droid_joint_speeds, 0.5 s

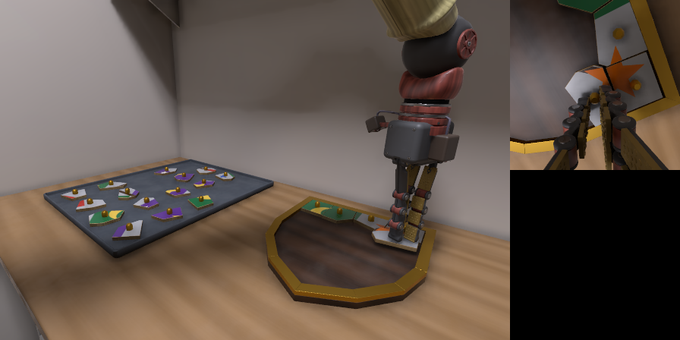R joints 44 59 19 51 0 51 84, 588 -534 46, 0 0 -100, 79 -61 0, 11. Torso joints 339. Base. Camera 127 -460 265, 88 37 -29, 39 -92 1

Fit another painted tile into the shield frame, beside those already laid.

[0.00, 0.03, -0.01, -0.03, 0.00, 0.00, 0.00, 1.00, 0.000, 0.000, 0.000, 0.000]
